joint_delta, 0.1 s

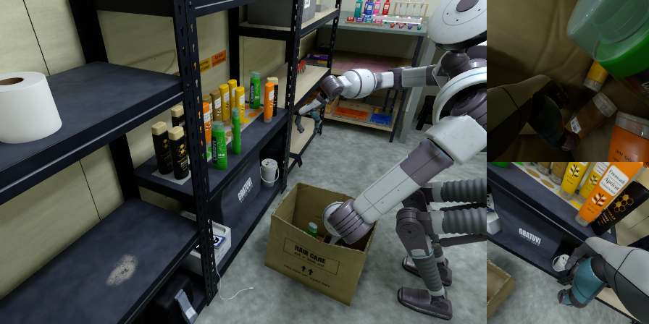R joints 92 56 -62 119 45 -79 59, 716 -224 577, -15 0 -99, 99 -1 -15, 51, tips 21 22 153, 30 94 155, 6 94 154. L joints 78 24 -105 80 35 -97 142, 431 170 99, -38 15 -91, -39 -92 0, 72, tips 21 -12 153, 30 -104 155, 5 -104 154. Torso joints 165. Base. Camera 350 1212 1339, 38 -74 -55, -89 -46 0

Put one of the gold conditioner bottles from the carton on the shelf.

Rt500500500 L488494499478499515506501t500500500i500500500m500500500
